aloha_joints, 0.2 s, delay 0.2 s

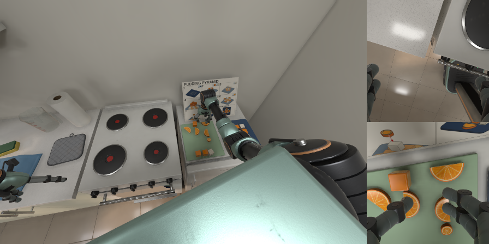R joints 26 17 68 15 -95 106, 544 -369 84, -1 0 -100, -37 -93 0, 39, tips 0 -29 146, 12 28 147, -12 27 147. L joints 3 60 108 62 -102 105, 420 457 244, 0 0 -100, 0 -100 0, 126, tips 0 75 145, 12 -74 147, -12 -74 147. Torso joints 888. Base. Head -24 54. Camera 121 -29 790, 54 -24 -81, -41 -91 0
[0.060, 1.040, 1.877, 1.077, -1.781, 1.840, 1.00, 0.000, 0.075, 0.145, 0.012, -0.074, 0.147, -0.012, -0.074, 0.147, 0.446, 0.290, 1.191, 0.265, -1.660, 1.844, 0.31, 0.000, -0.029, 0.146, 0.012, 0.028, 0.147, -0.012, 0.027, 0.147, 0.888, 0.000, 0.000, 0.000, -0.419, 0.937]

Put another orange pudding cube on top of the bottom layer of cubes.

[0.057, 1.045, 1.880, 1.081, -1.778, 1.843, 1.00, 0.000, 0.075, 0.145, 0.012, -0.074, 0.147, -0.012, -0.074, 0.147, 0.554, 0.184, 1.006, 0.155, -1.570, 1.868, 0.31, 0.000, -0.029, 0.146, 0.012, 0.027, 0.147, -0.012, 0.027, 0.147, 0.888, 0.000, 0.000, 0.000, -0.419, 0.937]
